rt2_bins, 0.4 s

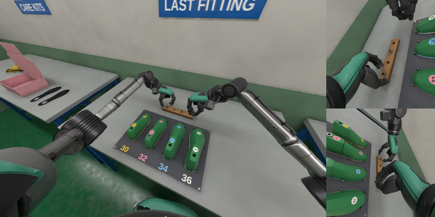R 507 -53 968, 3 1 -100, 60 80 3, 3, tips 15 36 124, 23 55 125, 6 53 125, -10 43 56, -22 42 51. L 615 96 906, -2 -2 -100, -49 87 0, 38, tips 15 -20 125, 23 -73 125, 7 -73 125, -10 -40 66, -21 -39 59. Base. Camera 116 16 1356, 70 15 -69, 19 -98 -1

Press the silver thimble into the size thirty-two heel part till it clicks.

0 40 124 134 130 124 222 254 128 128 128 128 128 128 128 128 128 128 128 128 128 128 128 132 127 126 128 128 131 156 128 128 128 128 128 128 128 128 128 128 128 128 128 128 128 128 128 128
